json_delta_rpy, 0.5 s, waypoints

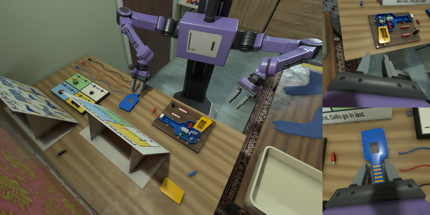R 517 -288 38, 58 -7 -81, -13 -99 0, 47. L 508 235 123, 51 -39 -77, -60 -80 1, 36. Base. Camera 1100 77 707, -59 -21 -78, -35 94 1

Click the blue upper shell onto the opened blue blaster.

{"right": {"position": {"x": 0.9, "y": 0.1, "z": -16.8}, "grip": 0.47}, "left": {"position": {"x": 0.0, "y": 0.1, "z": -0.1}}, "base": {"forward": 0.1, "left": 0.0, "turn_left": 0.0}}
